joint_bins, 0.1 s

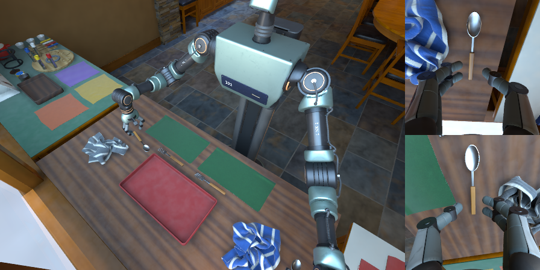R joints 9 42 98 43 -105 17, 452 -441 869, 0 0 -100, 98 -21 0, 36, tips 0 -27 146, 12 26 147, -12 26 147. L joints 42 33 51 24 -97 -108, 567 531 870, 0 0 -100, -2 100 0, 35, tips 0 27 145, 12 -26 147, -12 -26 147. Torso joints 724. Base. Camera 779 292 1724, -49 -39 -78, -62 78 0

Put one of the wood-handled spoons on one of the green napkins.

128 128 129 129 128 128 73 128 128 128 128 128 128 128 128 128 128 128 129 128 127 128 71 128 128 128 128 128 128 128 128 128 125 128 128 128
